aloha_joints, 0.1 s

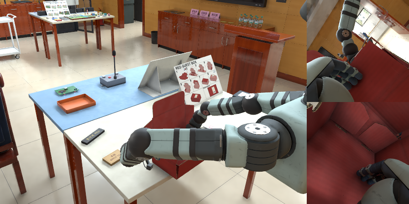R joints 71 -2 66 23 35 -42 -122, 564 -4 795, -9 3 -100, 17 98 1, 72, tips 13 0 106, 17 85 105, 4 84 105, -11 88 102. L joints 83 46 45 73 -30 -47 -99, 514 166 902, 10 -55 -83, -13 82 -55, 49, tips 13 -8 105, 17 -70 106, 3 -70 105, -10 -71 102. Torso joints 796. Base. Camera -232 752 1629, 73 -52 -45, -57 -82 2
[1.456, 0.796, 0.781, 1.274, -0.524, -0.824, -1.736, 0.61, 0.013, -0.008, 0.105, 0.017, -0.070, 0.106, 0.003, -0.070, 0.105, -0.010, -0.071, 0.102, 1.241, -0.034, 1.151, 0.397, 0.602, -0.734, -2.138, 0.90, 0.013, 0.000, 0.106, 0.017, 0.085, 0.105, 0.004, 0.084, 0.105, -0.011, 0.088, 0.102, 0.796, 0.000, 0.000, 0.000]

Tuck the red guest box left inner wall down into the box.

[1.453, 0.792, 0.785, 1.267, -0.523, -0.828, -1.732, 0.61, 0.013, -0.008, 0.105, 0.018, -0.071, 0.106, 0.003, -0.070, 0.105, -0.010, -0.071, 0.102, 1.219, -0.052, 1.110, 0.358, 0.581, -0.763, -2.116, 0.99, 0.013, -0.007, 0.104, 0.017, 0.086, 0.104, 0.004, 0.086, 0.106, -0.011, 0.089, 0.102, 0.795, 0.000, 0.000, 0.000]
